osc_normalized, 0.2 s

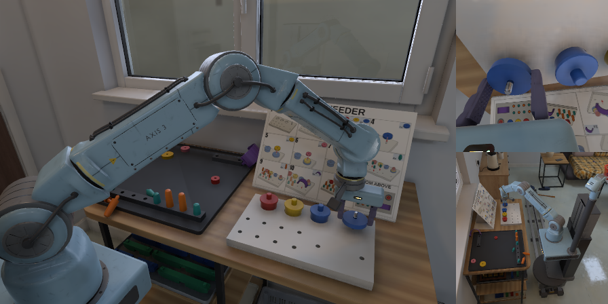R 496 -471 61, 0 0 -100, 0 100 0, 57. Base. Camera -156 -474 532, 81 39 -44, 42 -91 -3

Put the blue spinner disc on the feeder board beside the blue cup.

[0.000, 0.000, -0.017, 0.000, 0.000, 0.000, -0.30, 0.000, 0.000, 0.000]
